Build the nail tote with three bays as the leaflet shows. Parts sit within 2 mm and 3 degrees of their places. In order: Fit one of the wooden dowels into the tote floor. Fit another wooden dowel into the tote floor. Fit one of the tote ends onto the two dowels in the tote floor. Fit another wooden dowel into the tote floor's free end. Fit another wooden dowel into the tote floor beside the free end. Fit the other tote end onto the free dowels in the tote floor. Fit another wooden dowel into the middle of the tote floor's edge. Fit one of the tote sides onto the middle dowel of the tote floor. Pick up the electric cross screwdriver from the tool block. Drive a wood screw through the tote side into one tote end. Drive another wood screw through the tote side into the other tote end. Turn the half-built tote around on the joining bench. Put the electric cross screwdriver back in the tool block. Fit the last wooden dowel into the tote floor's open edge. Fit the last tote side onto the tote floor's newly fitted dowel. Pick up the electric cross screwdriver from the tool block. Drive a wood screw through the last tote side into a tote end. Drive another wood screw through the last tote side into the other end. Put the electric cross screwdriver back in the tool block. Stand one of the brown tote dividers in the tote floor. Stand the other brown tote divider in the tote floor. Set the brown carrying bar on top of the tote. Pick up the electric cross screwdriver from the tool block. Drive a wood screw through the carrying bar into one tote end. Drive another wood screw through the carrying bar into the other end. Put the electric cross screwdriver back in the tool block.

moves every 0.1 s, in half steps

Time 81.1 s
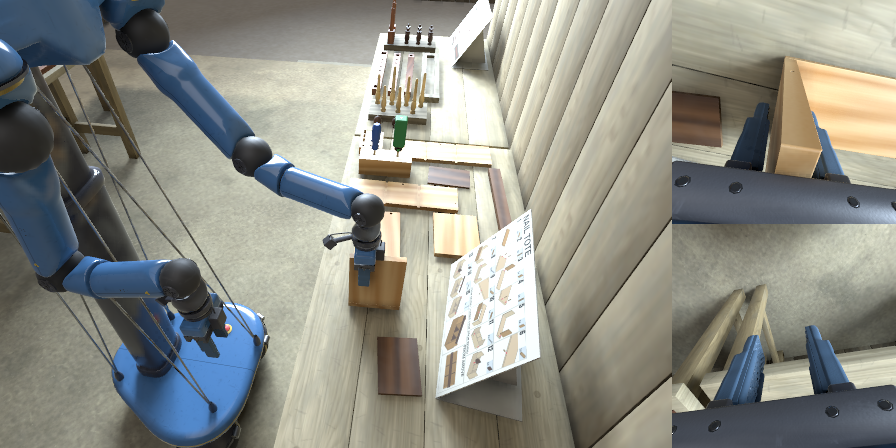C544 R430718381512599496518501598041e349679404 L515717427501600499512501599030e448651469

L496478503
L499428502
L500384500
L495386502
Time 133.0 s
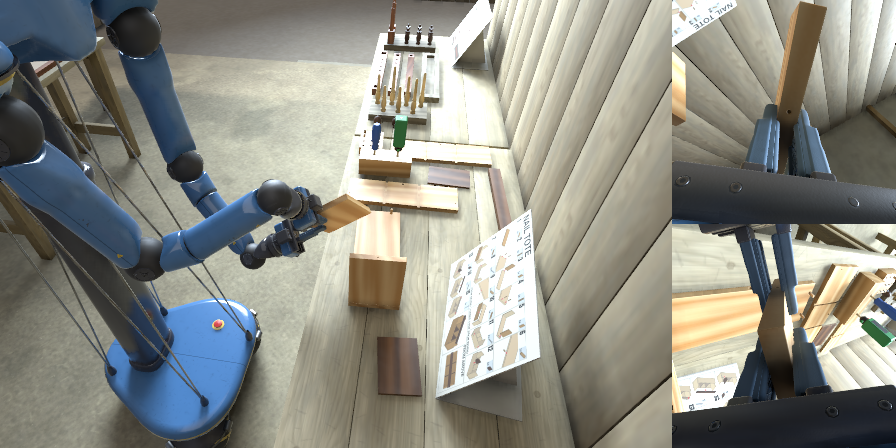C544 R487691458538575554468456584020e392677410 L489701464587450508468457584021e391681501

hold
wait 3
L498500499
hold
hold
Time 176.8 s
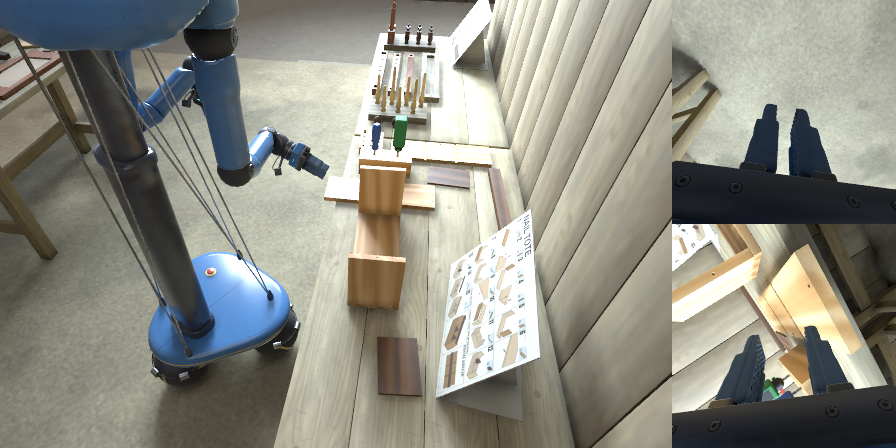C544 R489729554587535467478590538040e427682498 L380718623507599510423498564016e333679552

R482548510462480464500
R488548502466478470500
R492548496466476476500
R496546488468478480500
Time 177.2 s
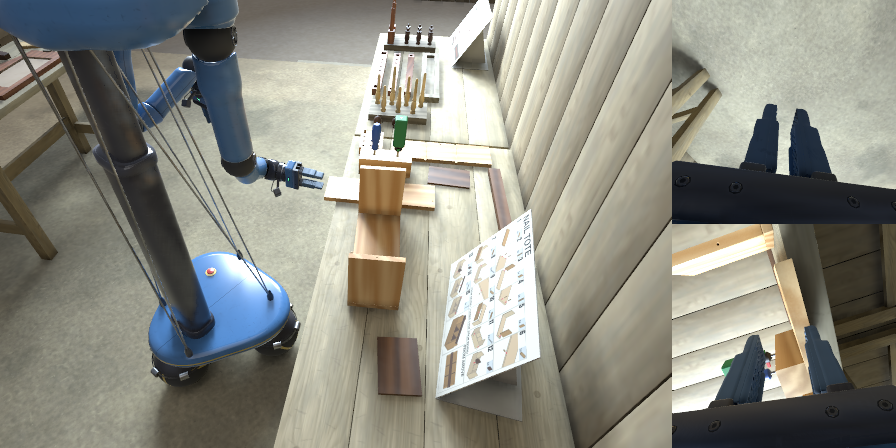C544 R486740555597506477496599510040e428681508 L380718622507599510423498564016e332679552

R500540486474480486500
R500524490484488494500
hold
hold
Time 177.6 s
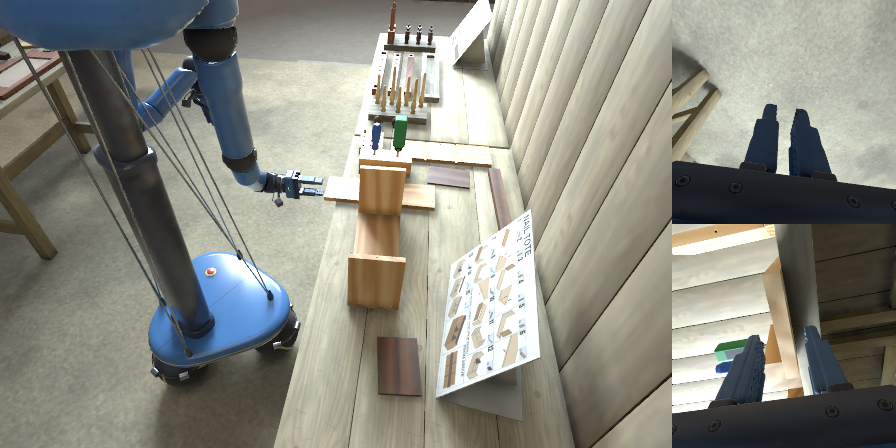C544 R486744553599499484501600500040e428681513 L380718622507599510423498564016e332679552

R504500496
R526502492500502502500
R546502488
R546500490
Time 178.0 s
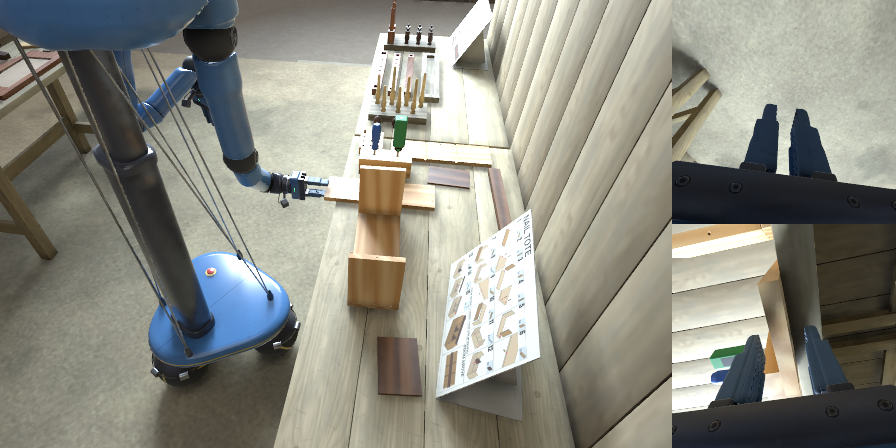C544 R493744551599500483500600500040e429681512 L380718622507599510423499564016e332679552

R534500494
R518500496
hold
hold
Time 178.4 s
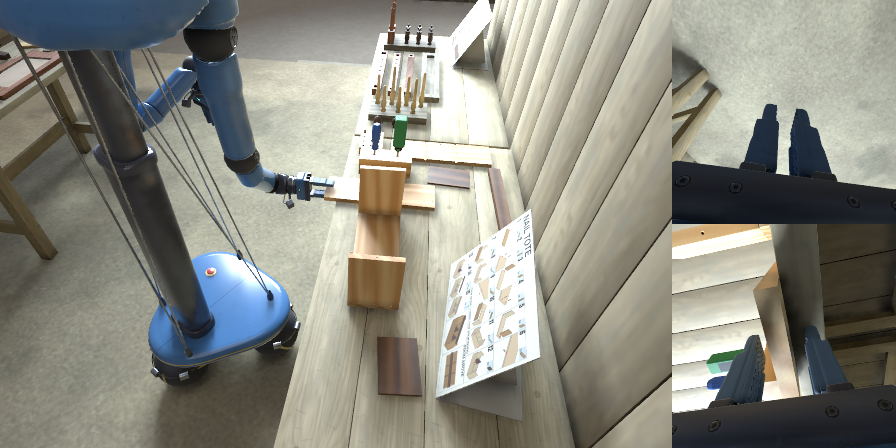C544 R496744551599500483500600500040e430681512 L380718622507599510423498564016e332679552

hold
R500498500500500500460
hold
R500500500
hold
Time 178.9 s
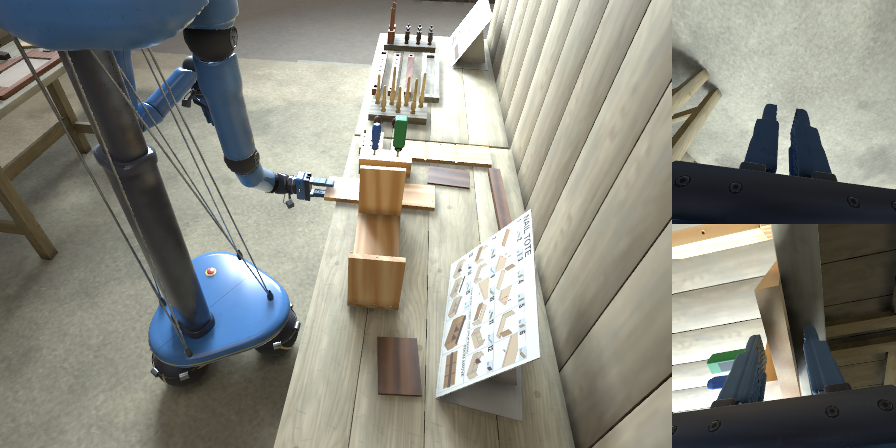C544 R496744551599500483500600500030e430681511 L380718622507599510423498564016e332679552

hold
hold
hold
hold
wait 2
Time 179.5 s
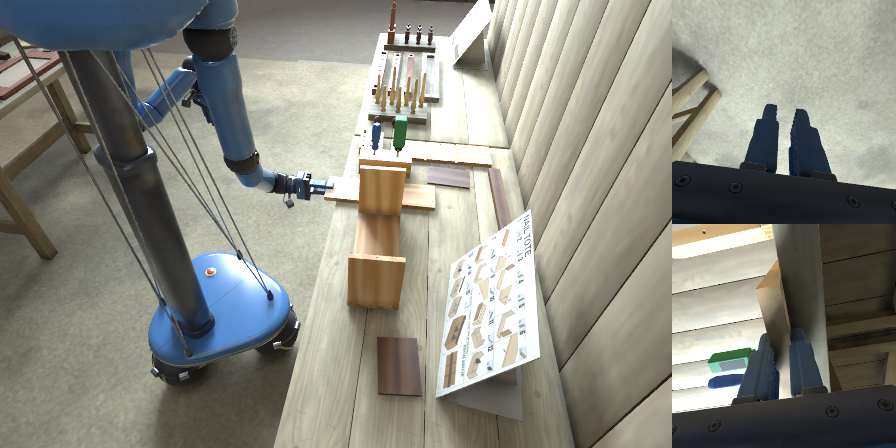C544 R496744551599500483500600500016e430681511 L380718622507599510423499564016e332679552

R494472502 L500500500500500500530
R488440504506502500500 L502500502
R498416514524506490500 L508502504498496496500
R512402524544510478500 L514504508494492494500
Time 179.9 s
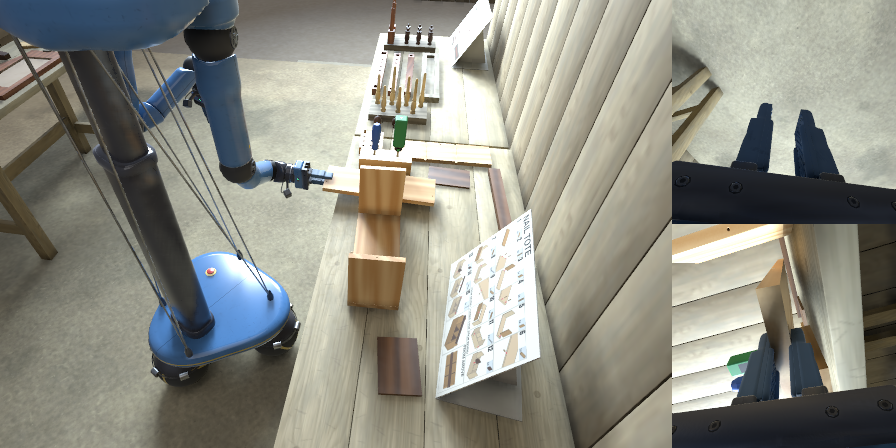C544 R496731553598502480501599513016e428682502 L381719623508599509422501562032e333679552

R518394532556510474500 L516508514492490492500
R516390532560510476500 L518510518492488490500
R514386530562508478500 L520508518492488490500
R510384526562506478500 L522506518492488490500
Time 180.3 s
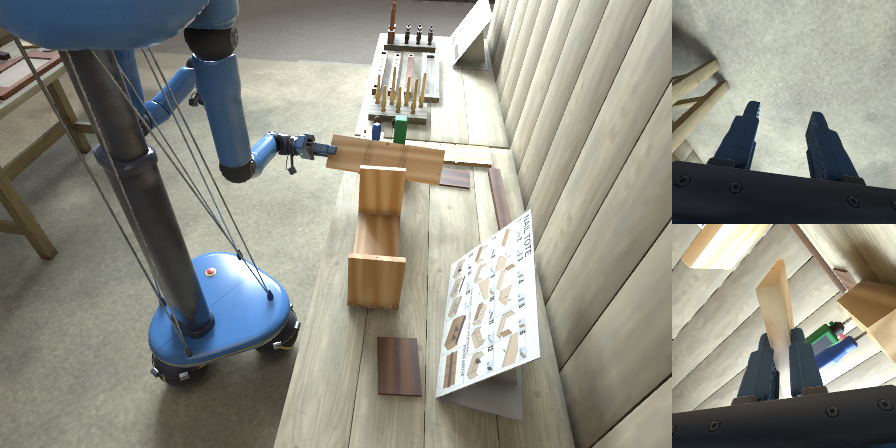C544 R499707560596500472516581556016e428682501 L386721627514599504417510555046e337680557

R504382524562504478500 L520506518490488490500
R500380524564500480500 L520506520490486490500
R494380530562494484500 L520508522490486490500
R488382534562488486500 L522508522490488488500
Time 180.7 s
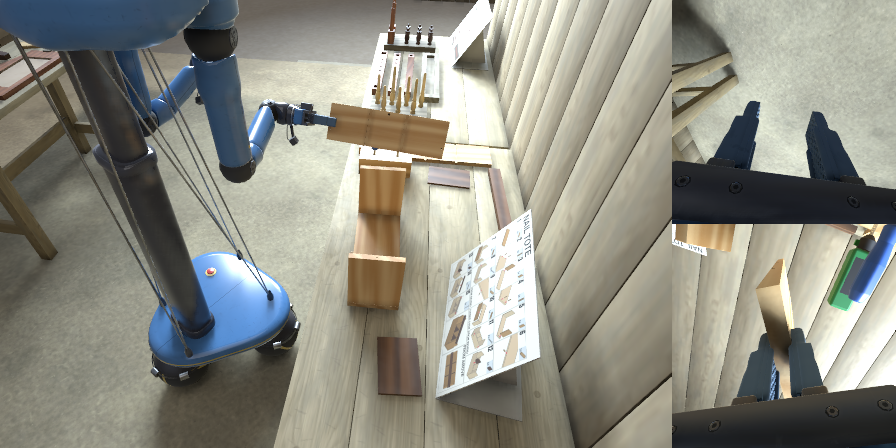C544 R499682566597505475521544587016e428682502 L390723631522598498413520545046e341681562

R480384542560480490500 L524506522488488488500
R472388548558474492500 L524506522488486488500
R464394560554468494500 L524506524486486486500
R456402570552462496500 L524506524486488486500
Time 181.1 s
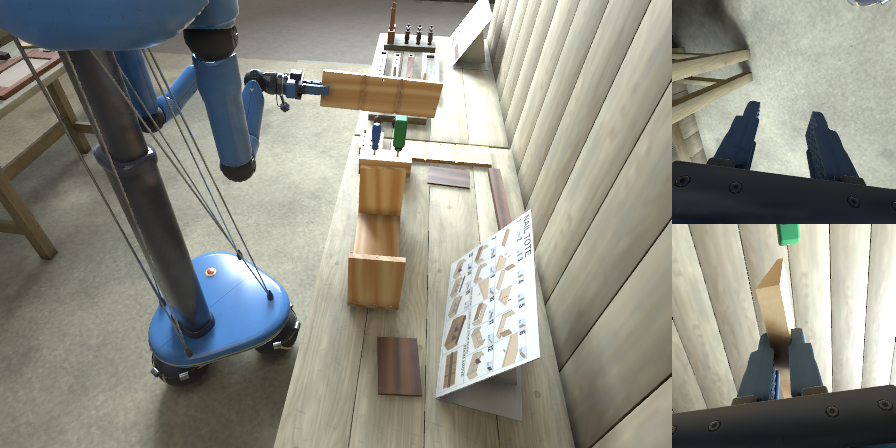C544 R492659578599510500500501600016e428682503 L396724637532594491412533534046e344682569

R448412578548456496500 L524506524486488486500
R442420584544454498500 L524506524484488486500
R434434592540452500500 L526504524480488484500
R430448596540450502500 L528502524478486482500
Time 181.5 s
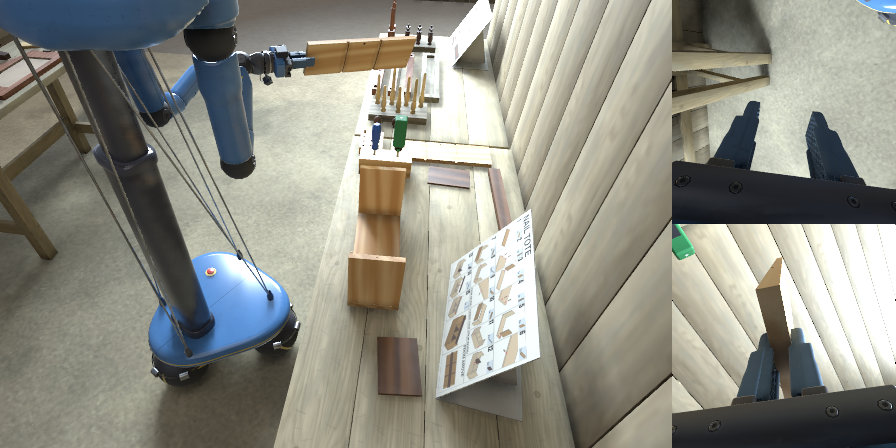C544 R479643597592507539465468588016e428682506 L402725642544588482414547520046e348681577

R430470600540450508500 L530500526478486480500
R430494600538452516500 L532496528476486478500
R434526592534456526500 L534494528474488478500
R438556582532460536500 L534494528476488478500
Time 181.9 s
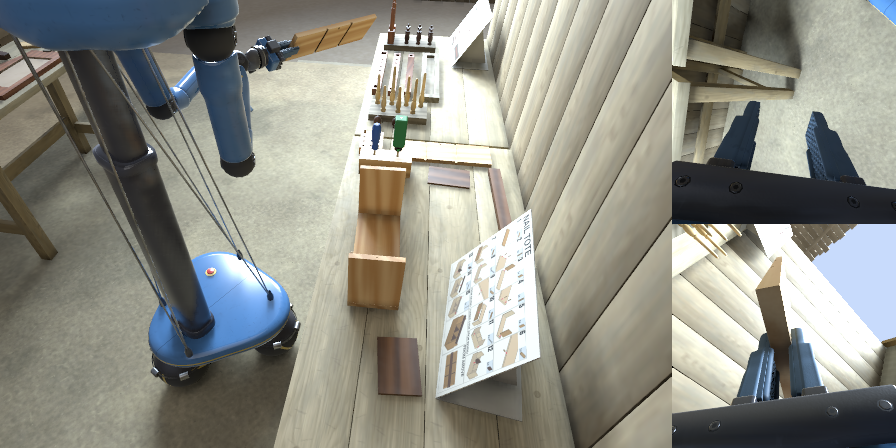C544 R464644618570507571447439559016e427681508 L409725648559575471422562501046e350680587

R446582564526466546500 L532492524478488480500
R452598546520472554500 L530490520478490482500
R456606528516480558500 L530492516482492484500
R458612512514486560500 L528494514484494486500
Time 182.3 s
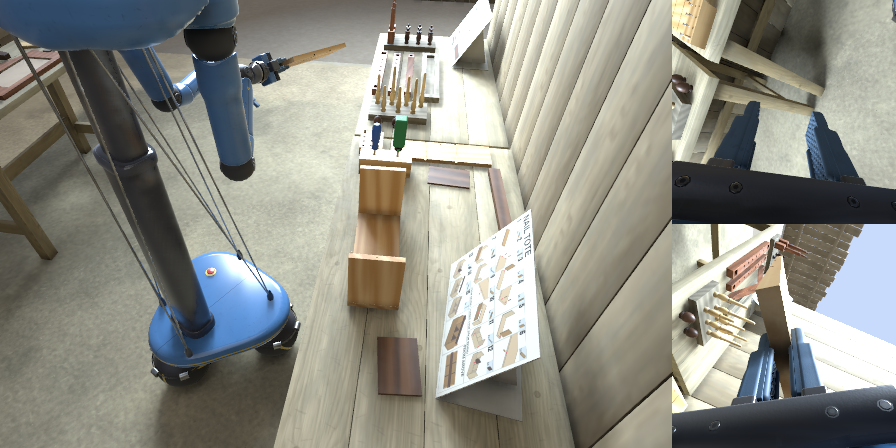C544 R453666627548522585469414540016e428682504 L416723652571562465431571485046e352678596

R462614498512490562500 L528494512484494486500
R464612486508494564500 L528494512486494488500
R466606474504500564500 L526496510488494490500
R468602466504506564500 L524496508488494490500
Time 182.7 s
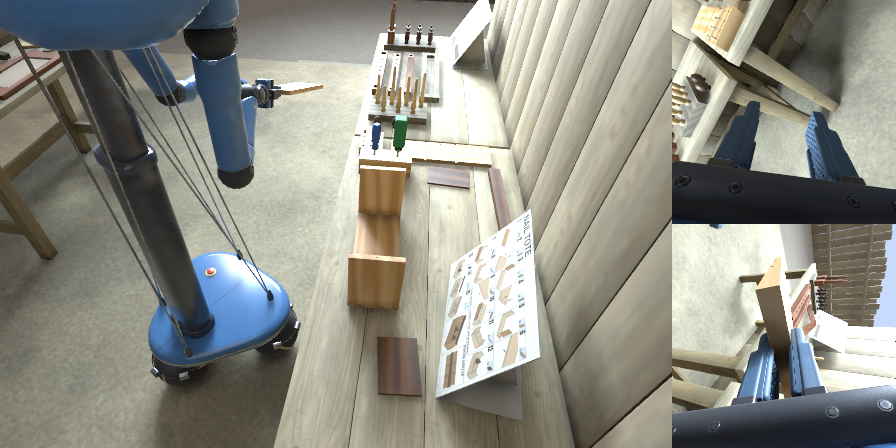C544 R444690624529539588513408536016e428682495 L422723655577551462438574474046e354676602

R470596460502510562500 L524498506488494492500
R470588456500510560500 L522498506490496494500
R474568460500510550500 L518498504492496494500
R482548468502510536500 L514498502494498496500
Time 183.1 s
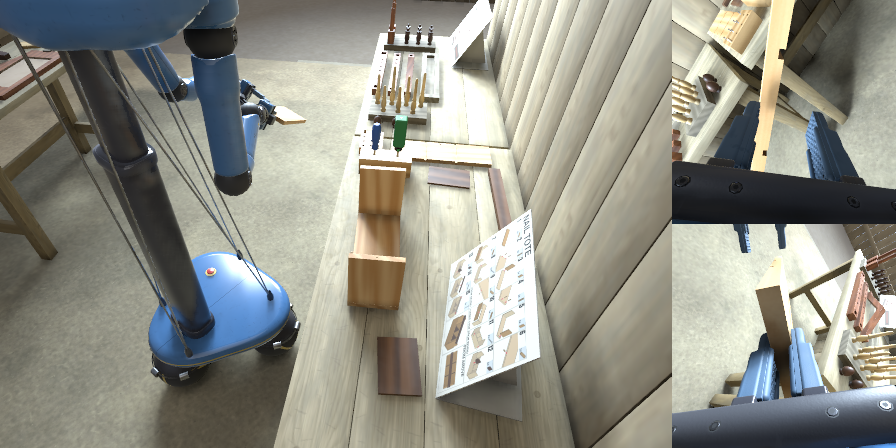C544 R438708615516550585553423536016e428680486 L426722656581544461443575467046e356674606

R490524482502506520500 L508500500496498498500
hold
L498500498500500500500
R500496500506500498500
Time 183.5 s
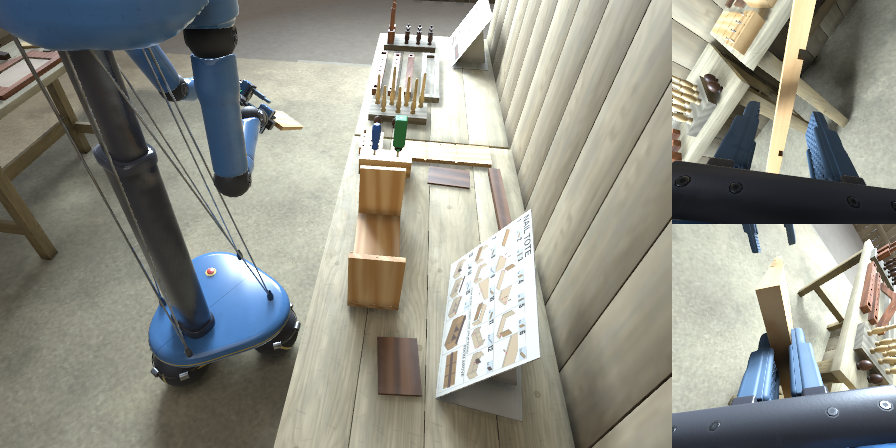C544 R437710614515552584558426535016e428680484 L427722656581543461443575466046e356674606

R500496500506500498500
R500496500506500498500 L500498500
R500496500
hold
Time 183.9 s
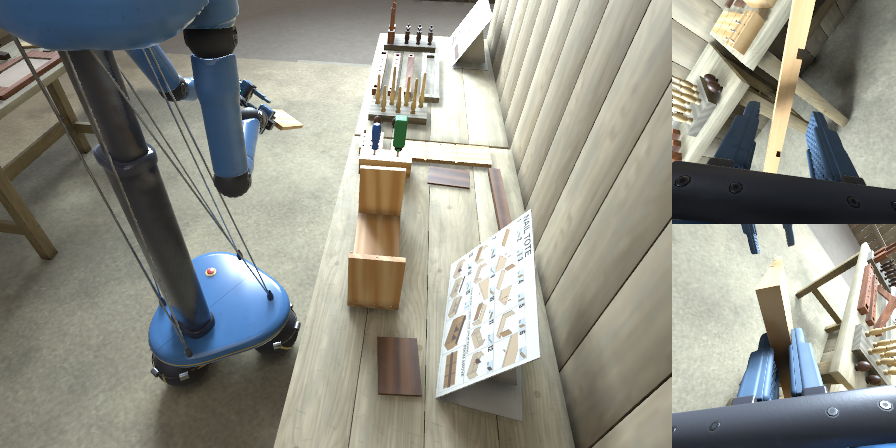C544 R437710614515550585557426534016e428680484 L427722656581543461443575466046e356674606

L504502498
L528514486
L556528474502500502500
L572536468
